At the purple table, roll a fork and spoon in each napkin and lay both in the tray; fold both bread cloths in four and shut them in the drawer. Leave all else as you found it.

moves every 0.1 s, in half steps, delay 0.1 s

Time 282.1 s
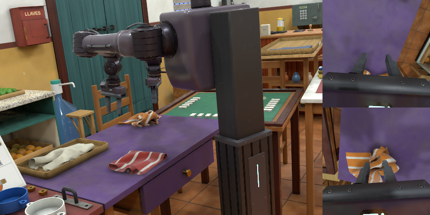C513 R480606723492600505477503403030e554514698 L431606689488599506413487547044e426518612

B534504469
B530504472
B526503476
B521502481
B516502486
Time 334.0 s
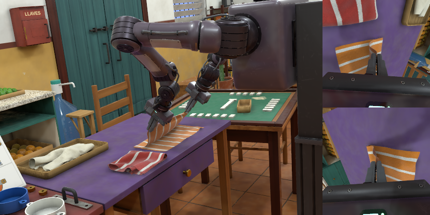C513 R518613687447580529564560453002e618518689 L475613623456579542436439547002e473510541

R528534480506502506500e525534496 L528534480504498508500e499536515
R528534480508502507500 L528534480506500508500e502528513
R528534480506500506500 L528536480506500508500
R527536482e515528495 L526536481e504536508
R525534483501500503500 L520534486e501538496
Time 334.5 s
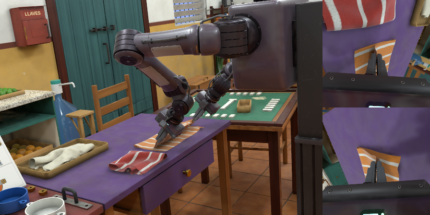C513 R526623682442575533561566456002e624526688 L483623618450574545440433544002e473520544

R517528487 L515528488e501528496
R510518491e499516497 L512520491
R506508494
L503502497
R501498498 L501498496
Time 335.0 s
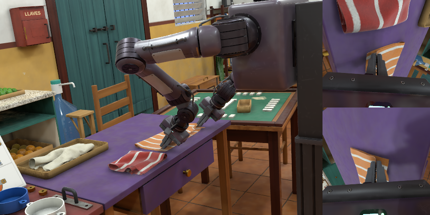C513 R529629680442574534560567456002e627531687 L486629616450574545440433544002e473527543

hold
hold
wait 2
R499498497 L498498499
hold
hold
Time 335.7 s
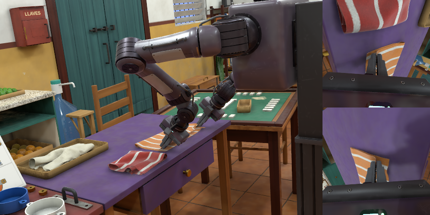C513 R529629680442574533560567456002e627531687 L486629616450574545440433544002e473526543

hold
R501496496500500500514 L501498498499500502514
hold
R501496498 L501498496
hold
L501498498
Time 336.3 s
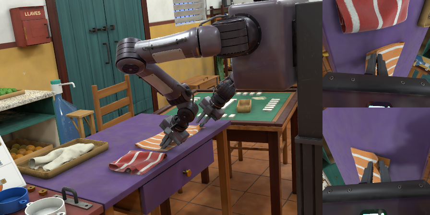C513 R529628680442574533560567456016e627531687 L486629616450574545440433544010e473527543

hold
hold
hold
R506496494 L506496494
R512494489 L512494489
R518492485 L520490484
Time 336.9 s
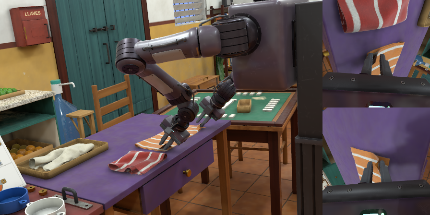C513 R530628679442574533560567456016e627531687 L487628615450574545440433544016e473527543

R523488483 L526486480503500499500
R524484481501498498500 L525482477501500496500e498496489
R517480481501496496503 L519480477499500496503
R507474486499492491500 L508474482499502491500
R501470490499490485505 L501468484496504486505
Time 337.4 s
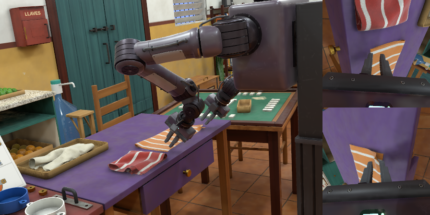C513 R535624675443576532563565457016e633529686 L493624610452576545438435544016e472527540

R499468491500488481500 L497466484495504483500
R497468490500488481507 L496466482497504484505
R497468490498488482500 L495464483496506486500
R499470491499490485500 L496466486496504486500
R500478494500492487500e473482510 L498474489498502489500
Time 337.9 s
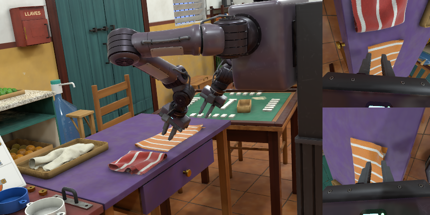C513 R534615673453584525577554465023e631525687 L491614606466583544432446549023e470518527

R501486496499494491500 L499484491498502493500
R501492498 L499492496
R501498498501500498500
R501498498
hold
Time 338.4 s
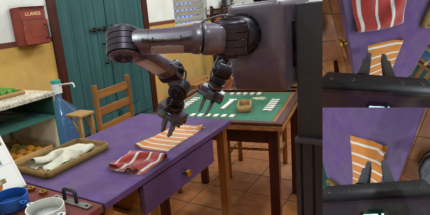C513 R534613673457587523581549467023e627522688 L491611605470585543430450551023e470515522

hold
hold
R496498492501496498500 L498498495501500498500
R488498487502490494503 L493498491499500497504
R478498479503484492500 L486496485499502496500e500492475
R473498474504478489504 L479496480500502494505e502490465
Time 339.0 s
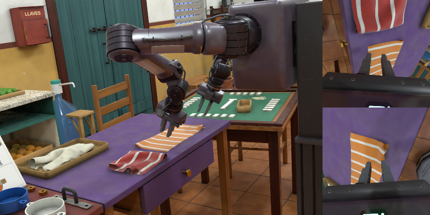C513 R532613671458588522584547472023e625522688 L490611604471586543429451551023e470515520

R469496468505476487500 L480496478498502493500
R466494469505474487500 L478496478498500493507
R468496470505474487500 L478494478498500493500
R470496470505474487500 L480494478498502495500
R468496470503474486500 L480494478499502496500e509504461
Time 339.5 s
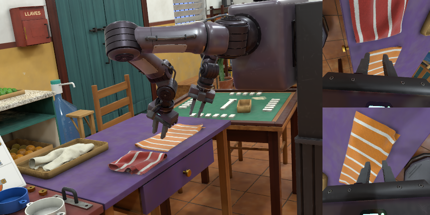C513 R522612662465592515593536498027e605520689 L483610598478588541427457553030e472513507

R468496470503474486503 L480496478500500494504e509510463
R469496468505474487500 L478496478498500493500e509506469
R468496470505474487505 L478496478498502493500e509496474
R468496470505474487500 L479494480498502493500e507498479
R470496470505474487500 L479494480498502493504e507502481
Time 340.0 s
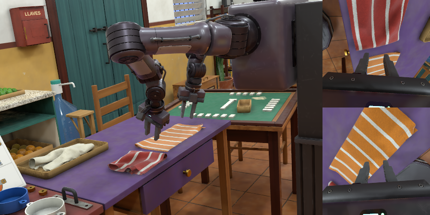C513 R513612655474596511595524520032e591518686 L477609593484590541425462554034e474513499

R469496472505474487500 L480494478498502493500e508498482
R469496472505474487500 L479494480498500495500e508498484
R470498470505476487500 L479494480498500495500e508508484
R468498470504476489503e441488462 L481494481498502493504e507516481
R464506464502474488500 L481496483498500493500e504510489
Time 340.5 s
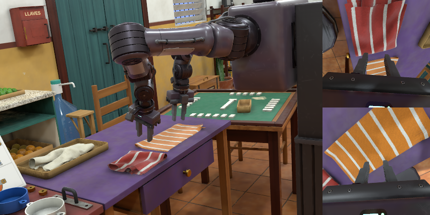C513 R504611647484598510589510544032e574517679 L471608587490592539423468556042e477514492

R459512458500472487500 L480498485496500494500
R458520456498472487500 L479498486496500494500
R454520454498474489500 L481496489496500494505
R455520453500474489500 L483494488496500494500
R457518453500474489500 L483494488494500494500
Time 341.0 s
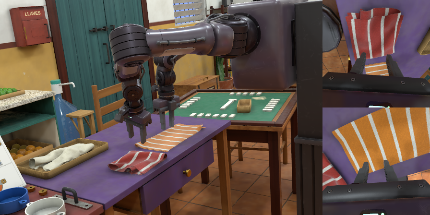C513 R490616634495600507574499568035e553518661 L464607583497594535421476557047e478515490

R457520453500474489500 L481494487494500494500
R458522456500474489500 L482496490496500494503
R466530463499478491500 L484496490498500495500
R478536473498484493500 L487496489497500497500
R488534487 L492496493
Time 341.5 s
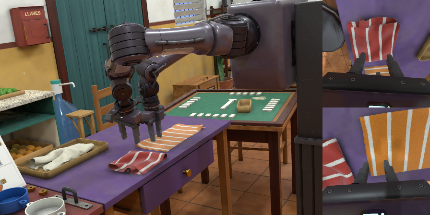C513 R479625623505600505557493582035e541525639 L459607580502595531420482558050e478514491

R497526497 L497498497
R504514501
R504504499
hold
R504498499
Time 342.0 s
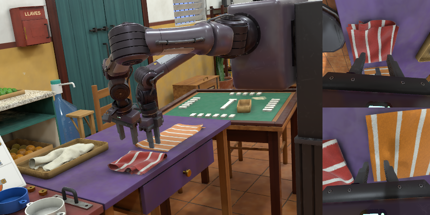C513 R478629622504600505556493582035e541528636 L458607579502595531420482558050e478514491

hold
L502498501
R506498502
R507498505
R508498503
hold
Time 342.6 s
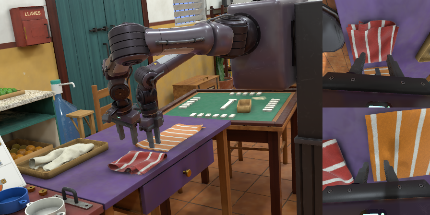C513 R479629623504600505556493582035e541527637 L458607579502595531420483558050e478514491

hold
hold
R504504501
R504510501501498503500
R502512501
R502510501
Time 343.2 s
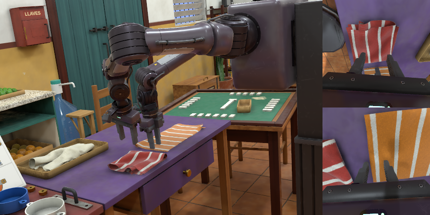C513 R479630623504600506556493583035e541528637 L458607579502595531420483558050e478514491

hold
R504500499
hold
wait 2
R504500501
R504502501
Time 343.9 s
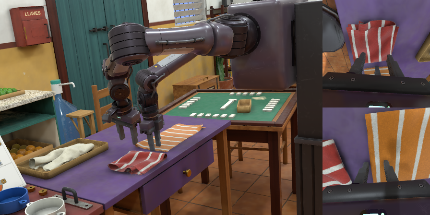C513 R478632623503600506556493583035e541529636 L458607579502595531420482558050e478514491

R504504501
R504504499
R504504499
R506506500500500500495
R506504500
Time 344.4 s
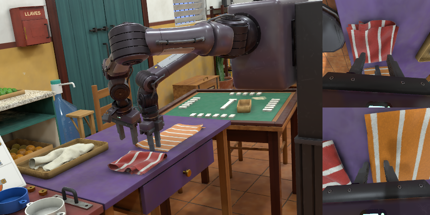C513 R478632623503600506556493583034e541530636 L458607579502595531420482558050e478514491

hold
hold
hold
hold
R506504502500500500494
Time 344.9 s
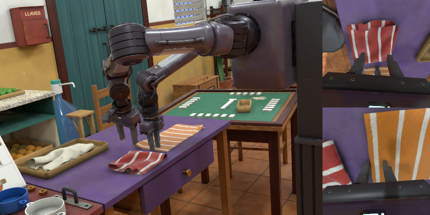C513 R478632623503600506556494583030e541530636 L458607579502595531420482558050e478514491

hold
R506502502501500498494
R506504502
R506504500500500500493
hold
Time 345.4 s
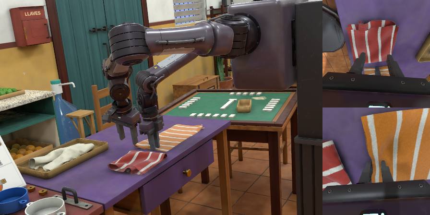C513 R478632623504600506556493583016e541530635 L458607579502595531420482558050e478514491

R506504500500500500492
R506504500500500500492
hold
hold
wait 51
R507502498
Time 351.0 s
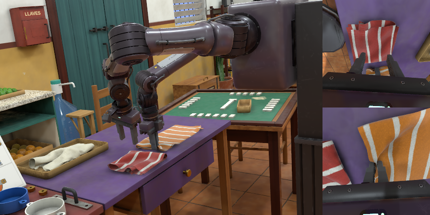C513 R478632623504600506556493583007e541530635 L458607579502595531420482558050e478514491

R507500498
R504498499
R506492502
R508484503500500500495
R508476507
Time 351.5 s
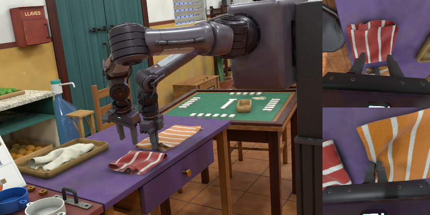C513 R479631623504600506556493583005e541529636 L458607579502595531420483558050e478514491

R509468510
R511464510
R512460513
R514462513
R512466513
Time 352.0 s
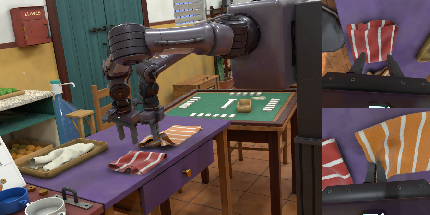C513 R481621626504600506556493583003e543522644 L458607579502595531420482558050e478514491

R508480507
R506492502
hold
hold
hold
hold
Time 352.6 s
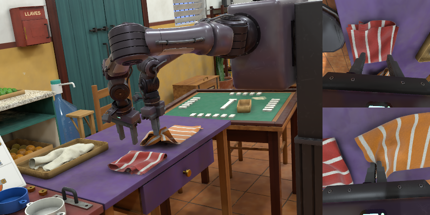C513 R482619627504600506556493583003e544520645 L458607579502595531420483558050e478514491

hold
R507492505499500504500
R511484512497500509500
R514474520493500513500
R517466523490500516500
R520462526489500519500
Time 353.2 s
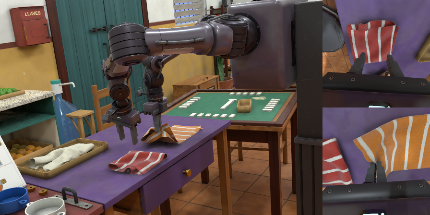C513 R483615630496600502556500583003e548518654 L458607579502595531420483558050e478514491

R521460526491500520500
R521462526489500519500
R520464528489500519500
R522470533490502518500
R527478537489502513500
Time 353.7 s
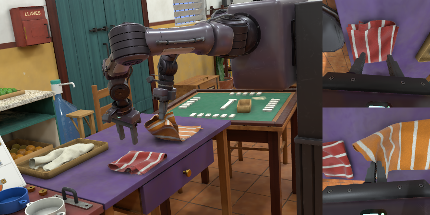C513 R489604638478597493555518582003e566514673 L458607579502595531420482558050e478514491

R529482540489500513500
R529484540488502515500
R530486540489502513500
R530488542489500513500
R528494542487500512500
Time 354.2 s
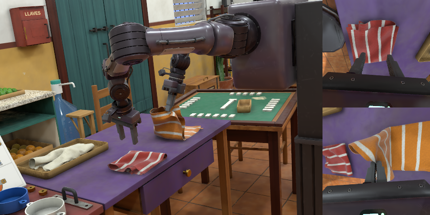C513 R497600650464592483552535578003e590515686 L458607579502595531420482558050e478514491

R529502540486500510500
R529508540486500510500
R529512540486500510500e554512510
R529512540486500510500e547510506 Le497494508
R527512539486500510500
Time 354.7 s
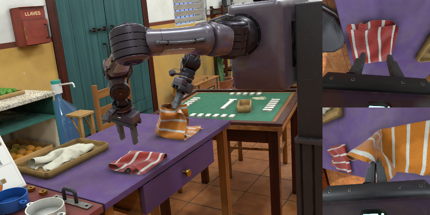C513 R504602661455585471548550572003e607519689 L458607579502595531420483558050e478514491

R527518537487500508500
R527522537487500506500
R524524534488498504500
R523530531486496504500
R523532531486496504500
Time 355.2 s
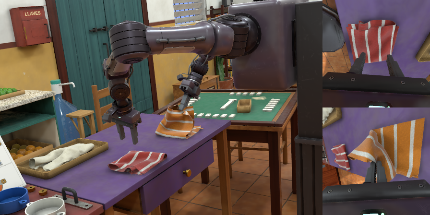C513 R510608670451578461544560567003e614522689 L458607579502595531420482558050e478513491

R523530531489496502500
R522532529489496500500
R520536526492496499500
R519540524493494495500
R514538520496492494500
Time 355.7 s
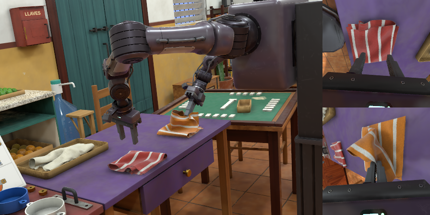C513 R516618679453574452541567562003e614526689 L458607579502595531420482558050e478513491

R510528514498494495500
R507518509498496495500
R505508504
R504502499
hold
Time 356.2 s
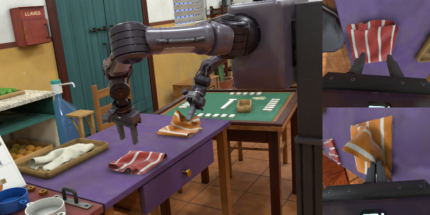C513 R518624682458574448541567562003e607529688 L458607579502595531420483558050e478513491

hold
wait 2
R499498497
R499500497
hold
hold
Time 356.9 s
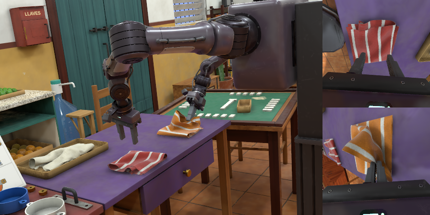C513 R518624682458574448541567562003e607529688 L458607579502595531420482558050e478513491

R501498498
hold
hold
R504502501496498501500
R505506504491496501500
R505508504489496500500
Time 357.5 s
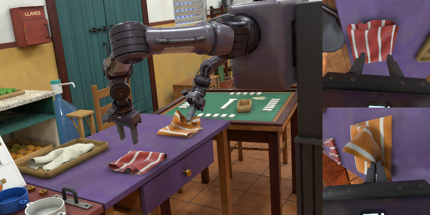C513 R518625682459572445540569560003e605530688 L458607579502595531420482558050e478513491

R505508504489496500500
hold
hold
hold
R503498499
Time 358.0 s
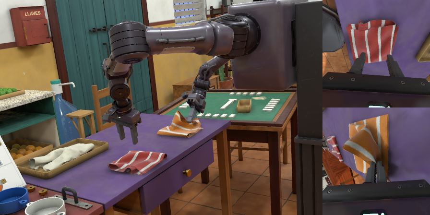C513 R519626683459569440539572557003e603531688 L458607579502595531420482558050e478513491

hold
R503498499500500500511
hold
R501496498
hold
hold
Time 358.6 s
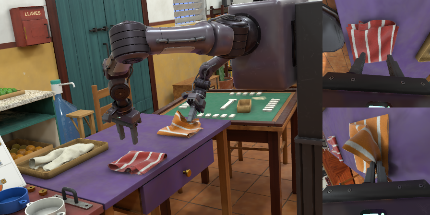C513 R519626683460569441539572557011e603531688 L458607579502595531420482558050e478513491

hold
hold
hold
R507498505
R513496511
R518492521
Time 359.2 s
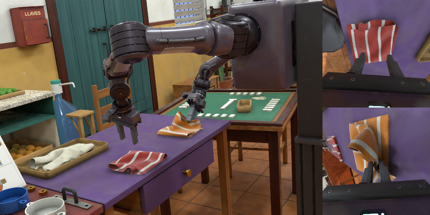C513 R519626683460569440539572557014e603531688 L458607579502595531420483558050e478513491

R520490526
R523484525503498497500
R522478522508498494503
R516472516513500492500
R515466512517500489505
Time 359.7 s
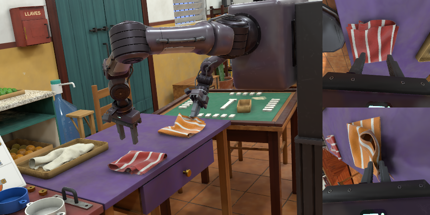C513 R524623690461572442540570560014e605528688 L458607579502595531420483558050e478513491

R514462509519500488500
R513466507519500488500
R509474505513500492500
R506482502508500494500
R504490501
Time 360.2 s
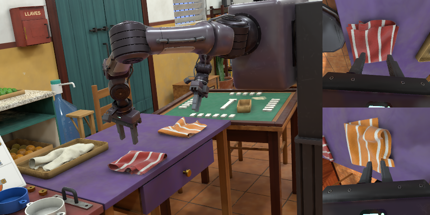C513 R527614693469584455547554570019e609518689 L458607579502595531420482558050e478513491

hold
R503498499
hold
R503498497501500498500
R503502497506502496500
R504508495511502493503
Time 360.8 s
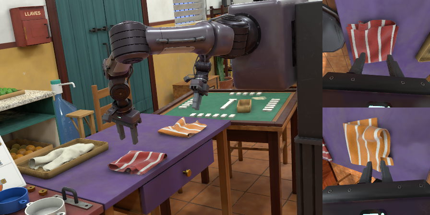C513 R528613693471585456548553570019e609518689 L458607579502595531420483558050e478513491

R506514494515504488500e485490499
R511518493520508484505
R512520491523510483500
R513520492526510481506
R515522493526508480500
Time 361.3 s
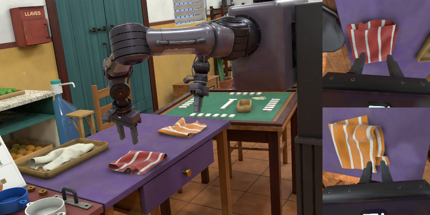C513 R529617692480594472557535574019e607516689 L458607579502595531420482558050e478514491

R513522492526508481507
R512528491520508486500
R511534493514506490500
R508532494508502494500
R505524498
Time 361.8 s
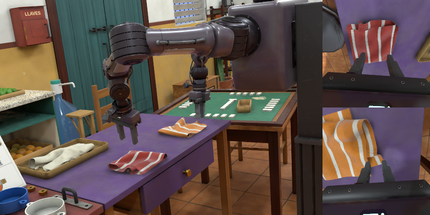C513 R532625690494600493566510574026e600516688 L458607579502595531420483558050e478514491

R505514498
hold
R503498499
hold
hold
R502504501
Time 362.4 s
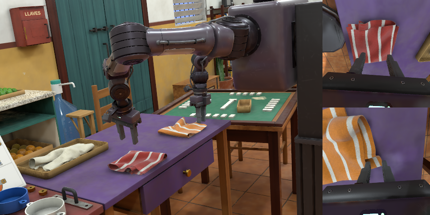C513 R533629689494600494566508574026e599518688 L458607579502595531420482558050e478514491

R504510501
R504512501
R504512501
R504508501499502502500
R504502499
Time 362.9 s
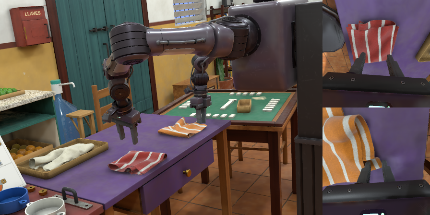C513 R533631690494600494566508574026e599519688 L458607579502595531420483558050e478514491

R503498499500500500500
hold
hold
R503502499
R503504499
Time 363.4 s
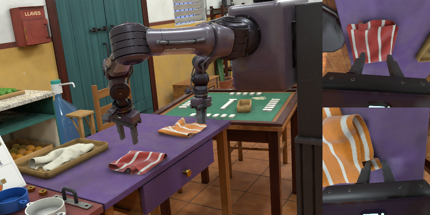C513 R534632690494600494567509574026e599519688 L458607579502595531420483558050e478514491

R503504499
R503504499500500500495
R503506499
R503506499500500500494
hold
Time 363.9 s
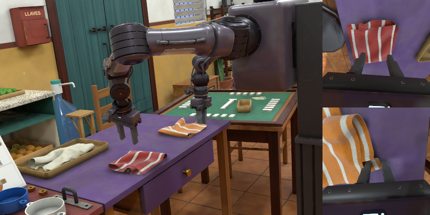C513 R534632690494600494567509574026e599520688 L458607579502595531420482558050e478514491

hold
hold
R503504499497500501496
hold
R503504499500500500484
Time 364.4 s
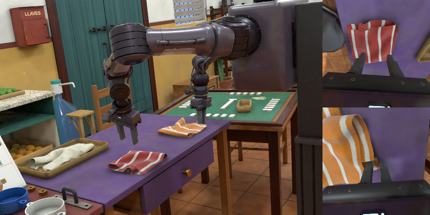C513 R534632690494600493567509574016e599520688 L458607579502595531420482558050e478514491

hold
R503504497
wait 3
R503506497
hold
hold
R503504497
R503502497503500499510
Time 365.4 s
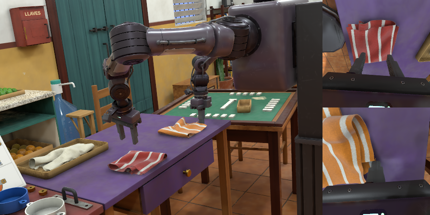C513 R533632690494600494567509574000e598520688 L458607579502595531420482558050e478514491

R503500497503500497506
R504498495504500495510
R503498492506500496500
R501496492506500496512
R498496493506500496500
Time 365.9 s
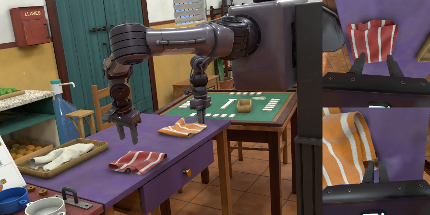C513 R534632689497600497567504574009e597519688 L458607579502595531420483558050e478514491

R496498492506500496516
R496498492
R498498493503500499500
hold
hold
